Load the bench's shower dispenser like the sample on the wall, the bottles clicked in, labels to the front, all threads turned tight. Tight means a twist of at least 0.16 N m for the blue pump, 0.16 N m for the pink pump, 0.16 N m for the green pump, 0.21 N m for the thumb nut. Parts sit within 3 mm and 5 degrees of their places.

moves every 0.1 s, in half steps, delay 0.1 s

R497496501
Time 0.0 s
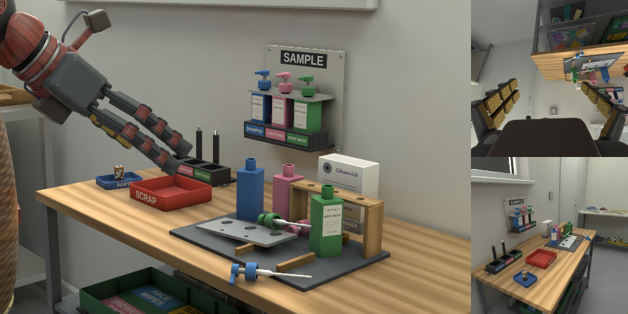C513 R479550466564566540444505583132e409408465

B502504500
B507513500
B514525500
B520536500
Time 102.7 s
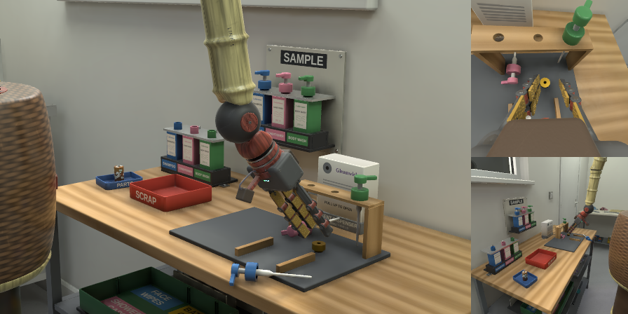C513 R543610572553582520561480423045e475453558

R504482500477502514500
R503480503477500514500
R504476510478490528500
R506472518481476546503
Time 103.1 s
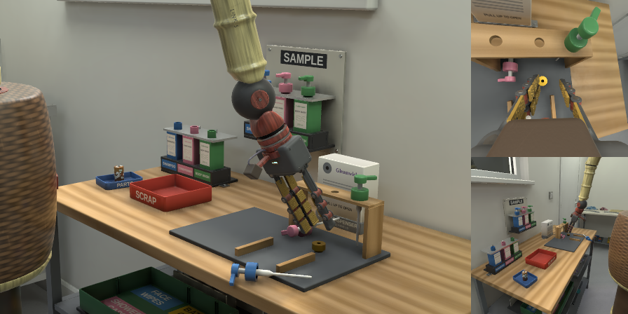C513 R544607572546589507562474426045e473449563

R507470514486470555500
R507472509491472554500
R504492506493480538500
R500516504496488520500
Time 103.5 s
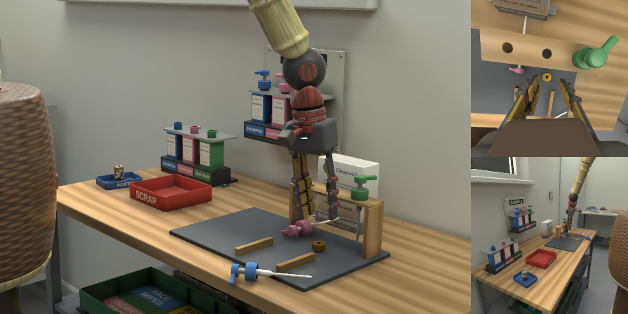C513 R546602575510599501582493443045e475450566

R495522502
hold
hold
hold
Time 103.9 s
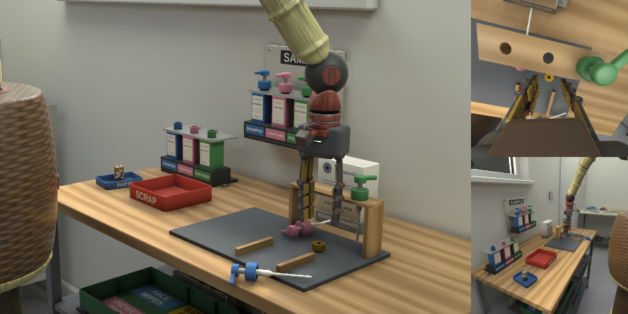C513 R546605576501600500585499447048e477456567

hold
hold
R497514501
R496532500
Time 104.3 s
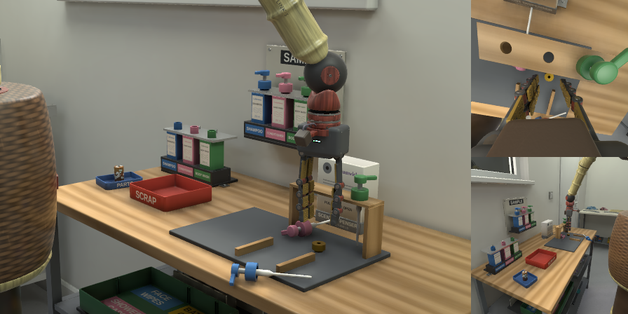C513 R546606575501600500585499447048e478457567

R496548500499502502500
R497550501500502500493
R496542500
R497528501501500498489
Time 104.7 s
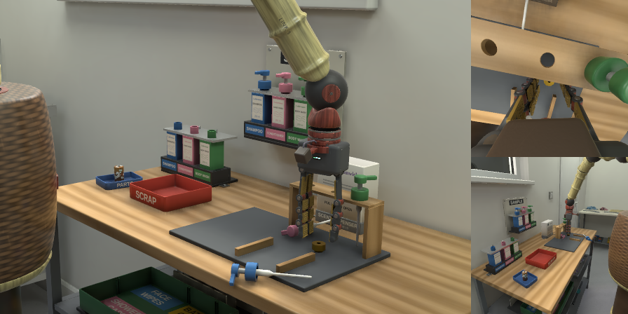C513 R546615576500600500584500446048e480464567

R497512501
R496508500
hold
hold
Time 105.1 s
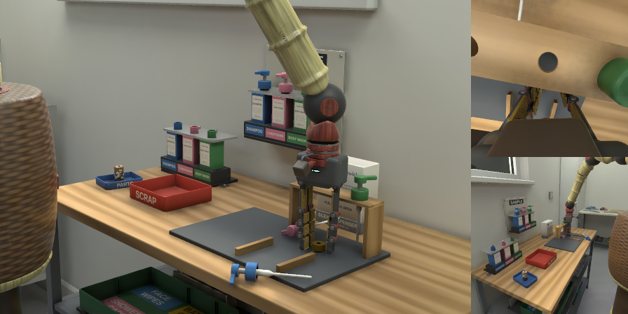C513 R546620576500600500584500446037e481469567

hold
R497496501498500499479
hold
R497496501500500500500
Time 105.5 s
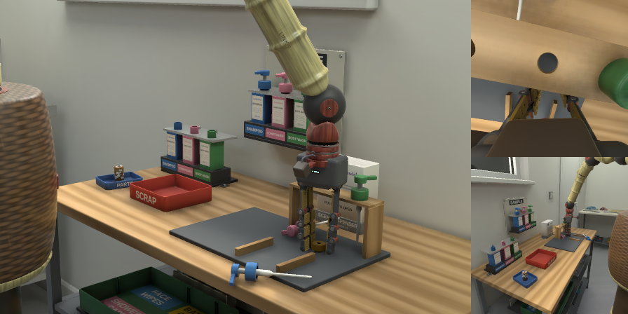C513 R546621576501600499584499446037e481468567

hold
hold
hold
hold
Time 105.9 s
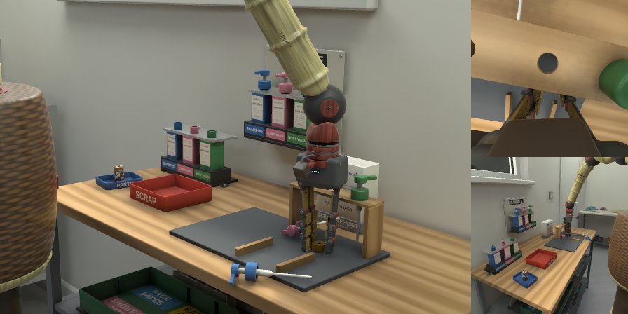C513 R546621575500600500584499446026e481469567

hold
hold
hold
hold
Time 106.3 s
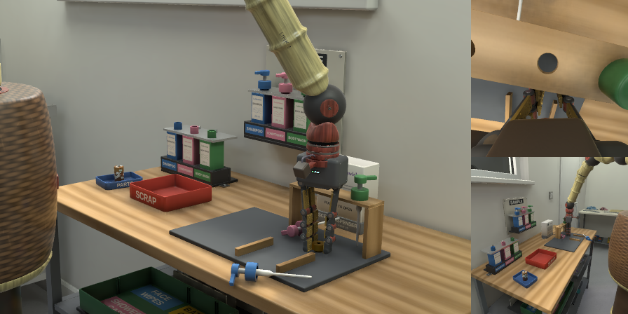C513 R546621576500600500584499446025e481469567

hold
R497484501
R497464501
R498450499
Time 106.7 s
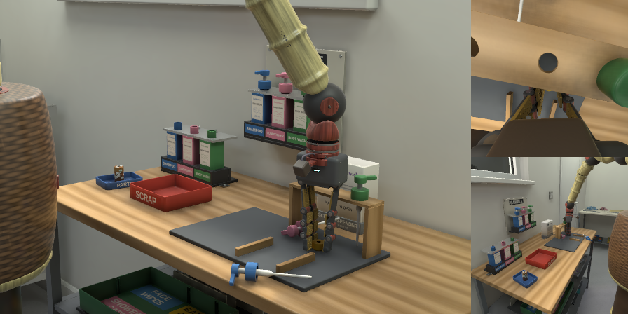C513 R546617576501600500584499446024e481466567

R496450500
R497462501
R497482501
hold
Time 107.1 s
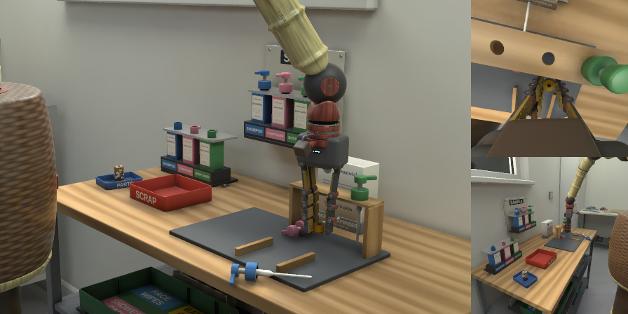C513 R546610576501600500584499446024e479460567

hold
hold
R478484512500494500500
R457472526500490500500
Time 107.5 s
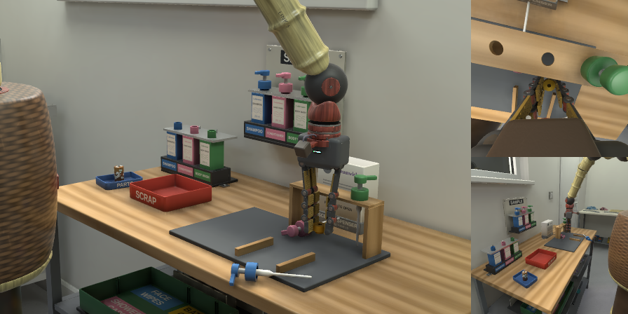C513 R545610576500600500585500448024e478459568

R438462539500484500500
R425458551500480500500
R425458562500478500500
R430460571499476502500
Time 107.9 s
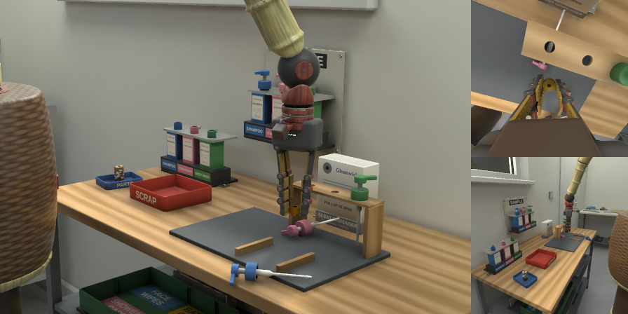C513 R532603585502600500591499458024e473449572

R436466577501476503500
R440468583501476503500
R443472587501476503500
R446472590502476501500
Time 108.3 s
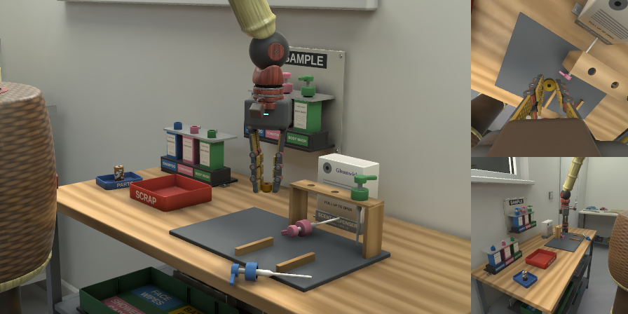C513 R518596602501600500597499475024e465440583

R449472592502474501500
R451474592502474501500
R455476594502476501500
R455478594502476501500
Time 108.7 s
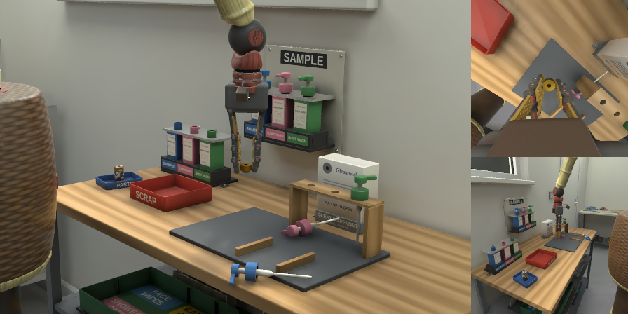C513 R507591623501600500600499494024e457435594

R458478595502474501500
R461478594502474501500
R463480595502476501500
R465482596502476501500
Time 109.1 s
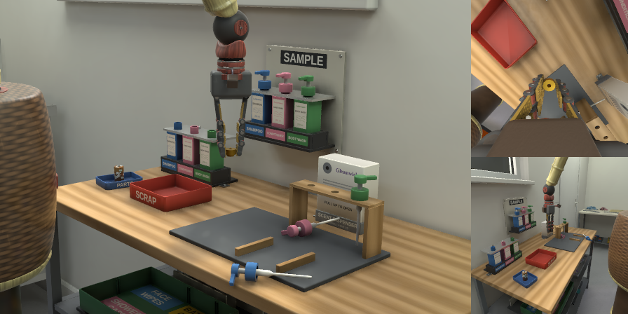C513 R498587644501600500599499513024e449433606

R468482597502476501500
R468484597502476501500
R470486598502476501500
R473486597502476501500
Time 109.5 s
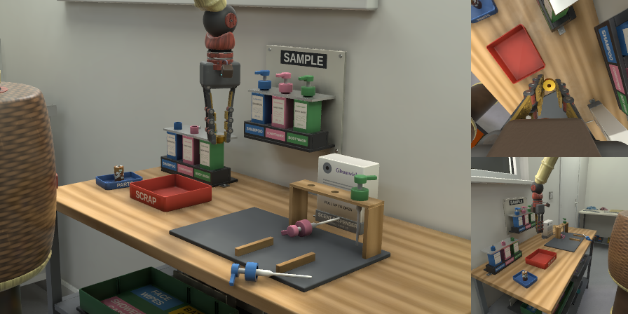C513 R490584669500600500594500533024e441436620

R475486598502476501500
R479488599503476499500
R481490598503476499500
R485492600502476501500
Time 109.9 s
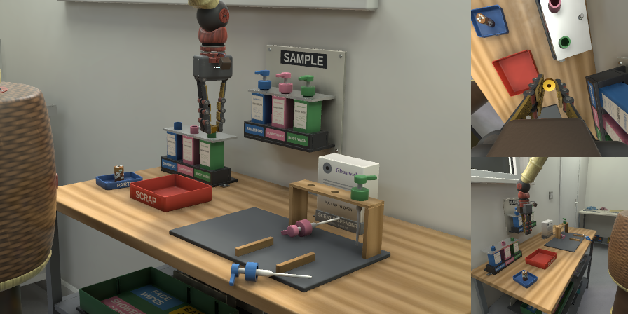C513 R485582692500600500587499550024e436442630

R493498601502478501500
R500502600503480499500
R508506596503480499500
R513508590503482499500
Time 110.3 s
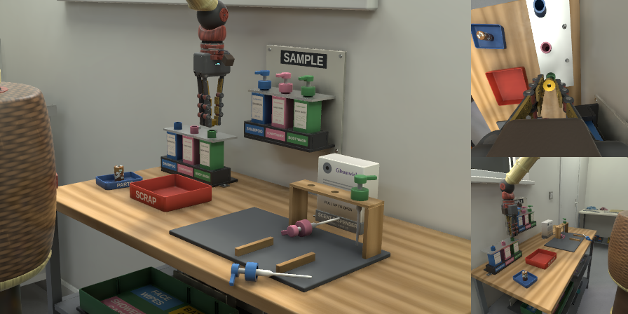C513 R485583714500600500577500563024e435457640

R509514567503488499500
R505514541503492499500
R502506516
R500498500
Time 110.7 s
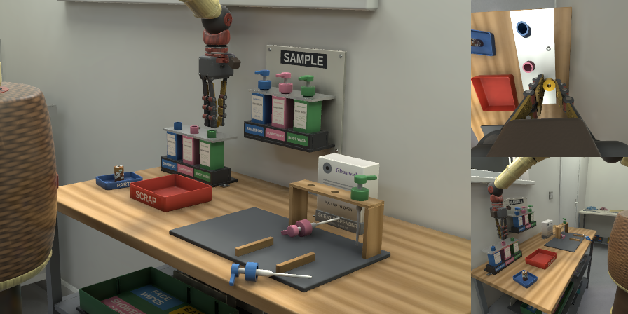C513 R487587726500600500573500569024e435469646

hold
hold
hold
hold
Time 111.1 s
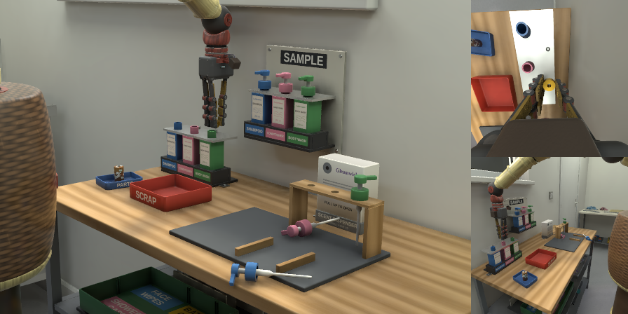C513 R487586725500600501573499569024e435469645

R500496496
hold
hold
hold
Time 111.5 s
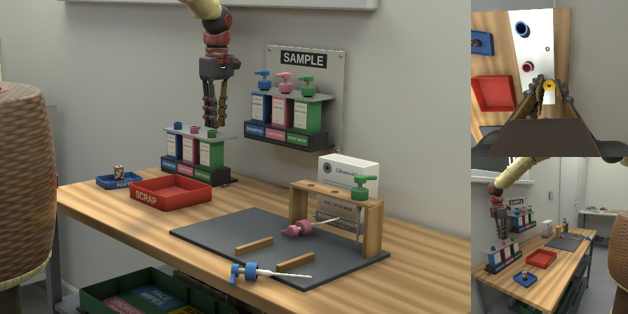C513 R487586725500600501573499569024e435469645

R498496495
hold
R500498496
R500500496498500499500
R500502496
R497504497501500498500
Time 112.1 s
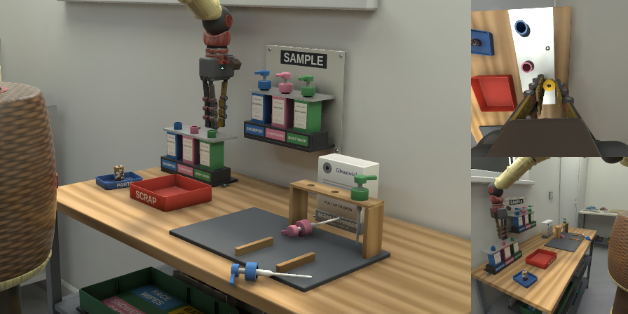C513 R487587725500600500573500569024e435469646

R497504497
R497502497
R498502495
hold
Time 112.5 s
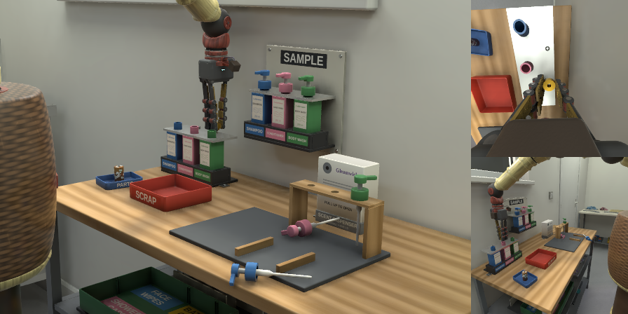C513 R487589725501600500573499569024e435470646

R500498496
hold
hold
R500494496500526500500
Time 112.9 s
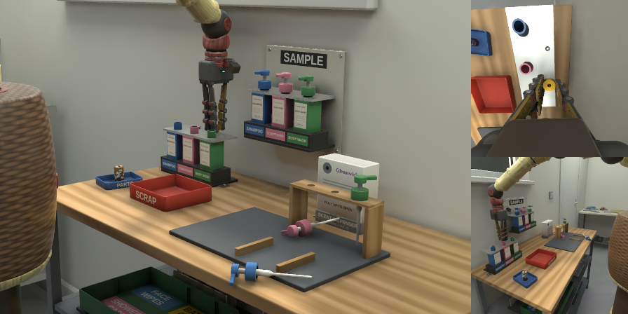C513 R487589725501600500573499569024e435471646

R500494496500556500500
R500494496500582500500
R500494496500602500500
R498494495500612500500
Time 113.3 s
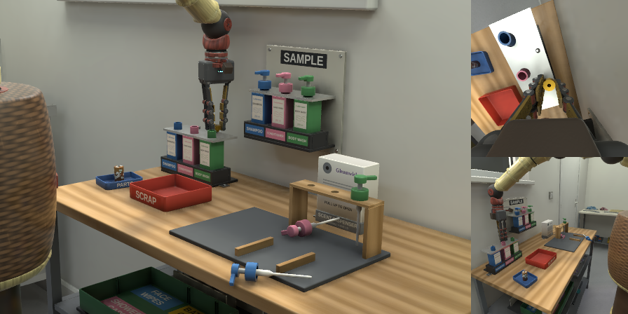C513 R487589725501600500593499537024e435471646

R498494495500614500500
R498494495500614500500
R500494496500614500500
R500494496501614498500
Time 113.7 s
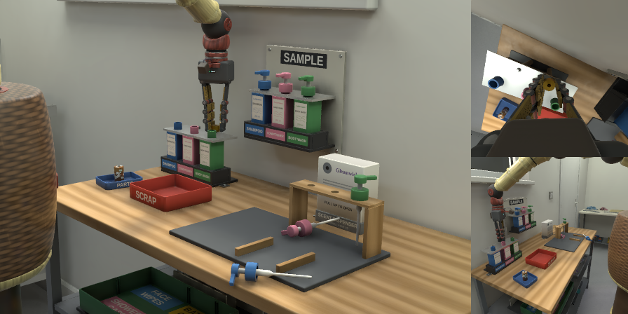C513 R487589725501600500589499455024e435471646

R500494496501612498500
R500494496500612500500
R500494496500614500500
R500494496501614498500
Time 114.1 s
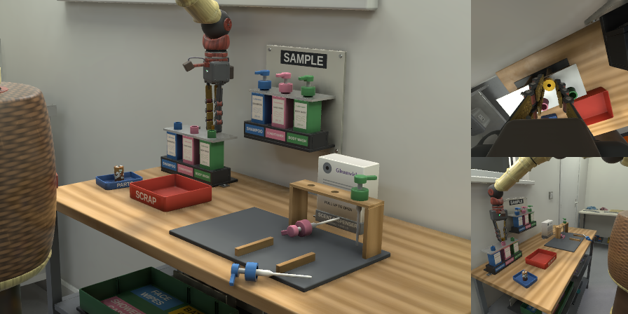C513 R487589725500600500525500403024e435471646

R500494496501614498500
R500494496501614498500
R500494496501612498500
R500494496500612500500
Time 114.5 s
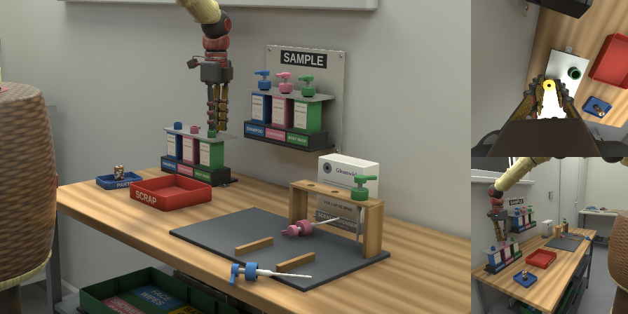C513 R487589725500600500443500418024e435471646

R502494496500610500500
R502494496501592498500
R502494496501568498500
R500494496500538500500
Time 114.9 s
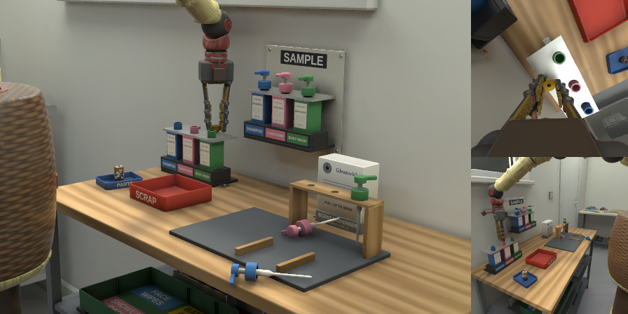C513 R487589725500600500402500482024e435471646

hold
R500494496501502498500
hold
hold
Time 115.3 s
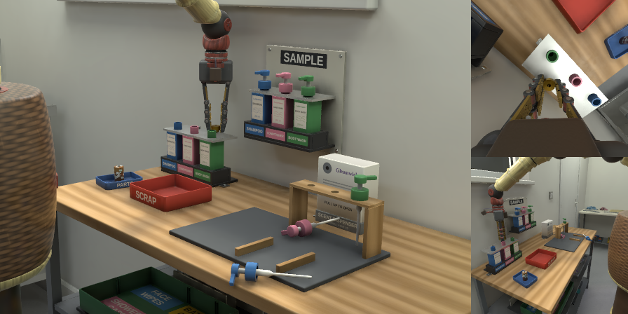C513 R487589725500600501400500500024e435471646

R502494496500498500510
hold
R500492496
hold
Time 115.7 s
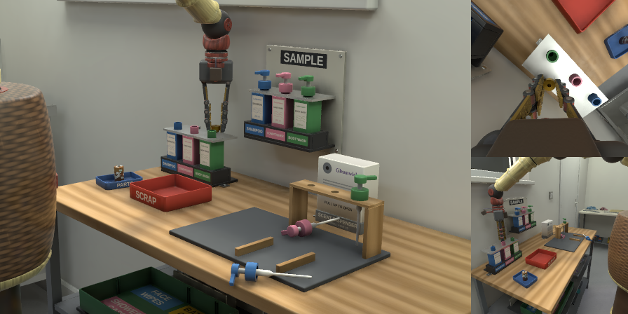C513 R487589725500600500400500500028e435472646

R498496495
R497498497500496500500
R497496497500476500500
R497492497499450497500
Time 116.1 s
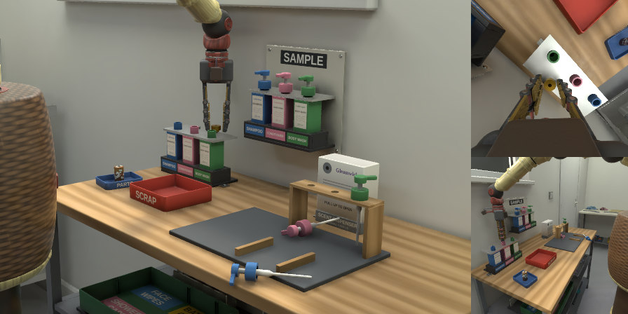C513 R487589725500600500400500496035e435471646

R500492496501422498500
R498494495500404500500
R498496495500396500500
R499496497500394500500
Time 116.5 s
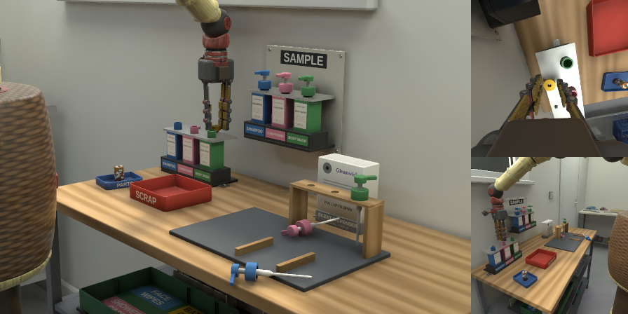C513 R487589725501600500421501439035e435471646

R499496497500392500500
R498496495500392500500
R497494497500394500500
R499494497500394500500
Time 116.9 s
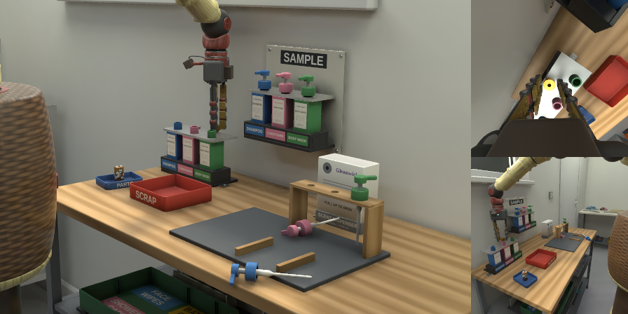C513 R487589725501600500489501401035e435471646

R499494497500394500500
R500496496500394500500
R500496496500394500500
R498496495500394500500
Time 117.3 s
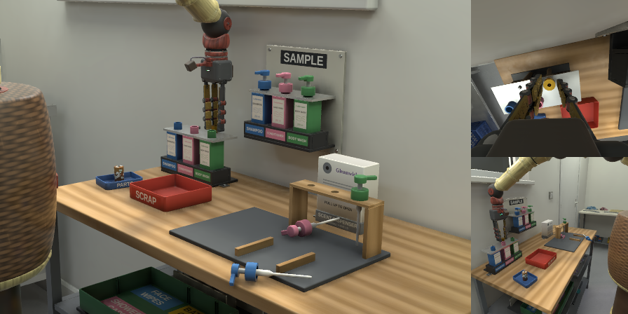C513 R487589725501600500571500430035e435471645

R497494497500394500500
R497494497500392500500
R499496497501392498500
R500496496501398498500
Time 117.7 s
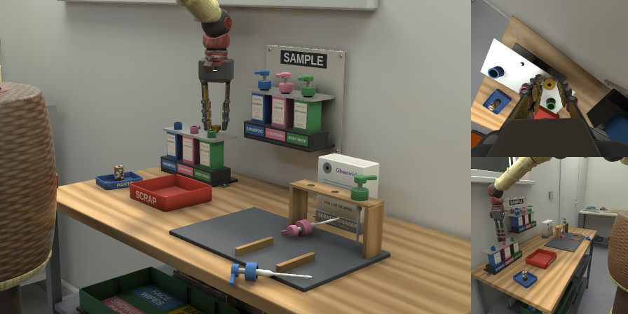C513 R487589725501600500600499494035e435471645

R498494495500414500500
R498494495500436500481
R497496497500464500500
R499498497
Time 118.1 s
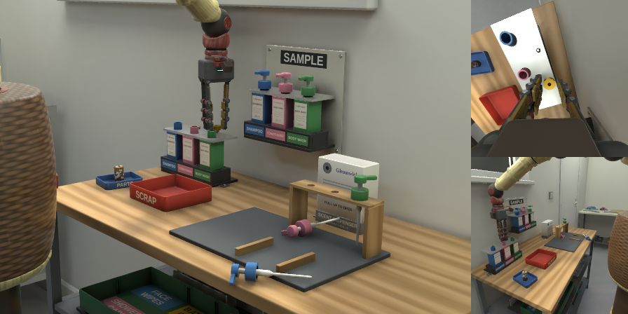C513 R487588725501600501587499549035e435471645

hold
hold
hold
R499494497500504500500
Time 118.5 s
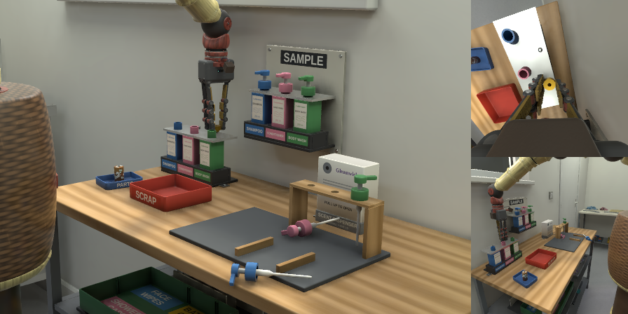C513 R487589725501600500586499551025e435471645

R499494497500524500500
R499494497500550500500
R499494497502578501500
R500494496503598499500
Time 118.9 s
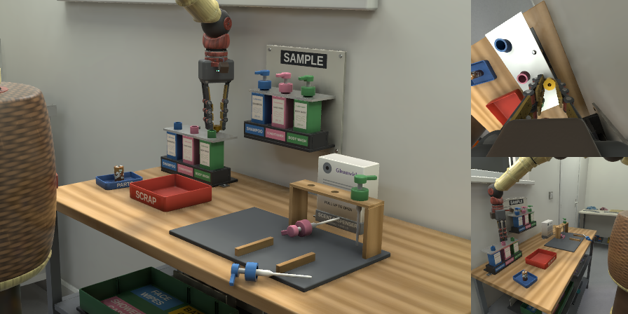C513 R487589725501600500598499518025e435471645

R500494496501606498500
R499494497500606500500
R499494497500606500500
R500494496501606498500
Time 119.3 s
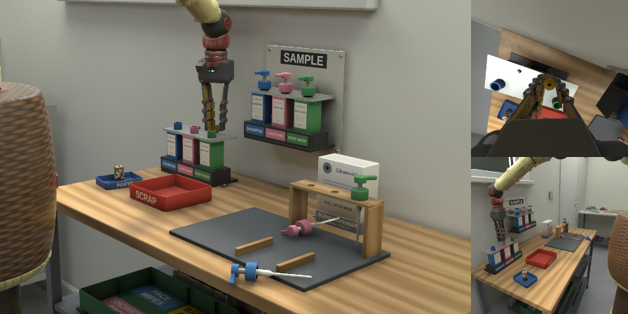C513 R487589725501600500587500450025e435471645

R500494496501606498500
R500494496500606500500
R500494496501608498500
R500496496501608498500
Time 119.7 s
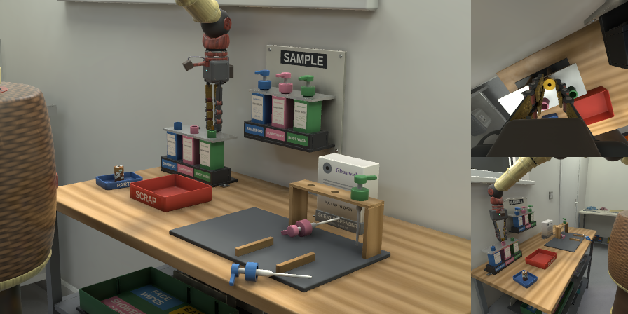C513 R487589725501600500514500401025e435471645

R500496496500606500500
R500496496500606500500
R500496496501606498500
R500496496500606500500
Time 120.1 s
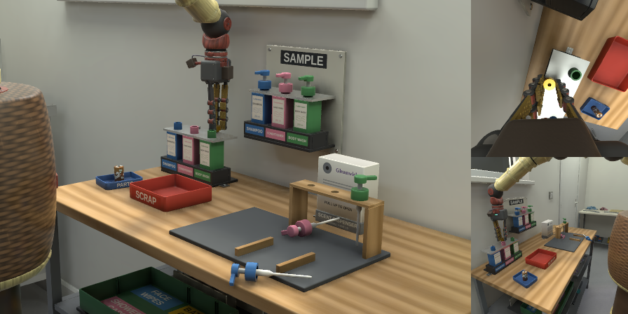C513 R487589725501600500439501421025e435472645

R500496496500606500500
R500496496501604498500
R500496496501588498500
R500494496500564500500
